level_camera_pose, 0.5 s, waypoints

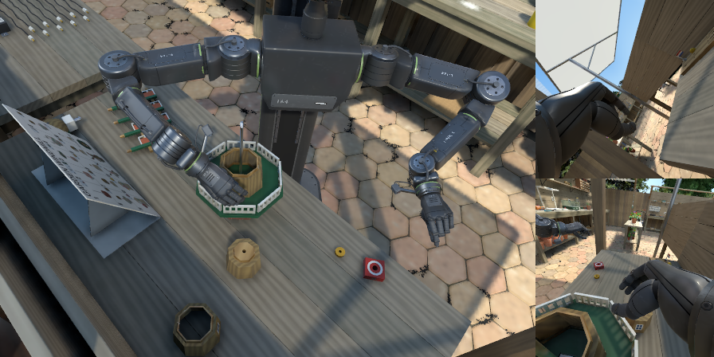R -15 753 521, 53 81 26, 57 -11 -82, 26, tips 13 20 105, 18 59 106, 3 59 106, -11 59 102, -23 60 92. L 495 803 421, 24 66 -71, 22 68 70, 8, tips 12 -25 104, 13 -54 106, 5 -37 62, -8 -34 56, -18 -33 50. Base. Camera 972, 6 80 59, 100 -8 0
R496688380553581526557489418026t500500500i500500500m500500500r500500500l500500500 L624701355524566429522568570008t500500500i500500500m500500500r500500500l500500500 B500500500

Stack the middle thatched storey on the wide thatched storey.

R481700343557581488496488401026i500499500r501500500l500499500 L624701355524566429522568570007i500500499m500501499r500500499
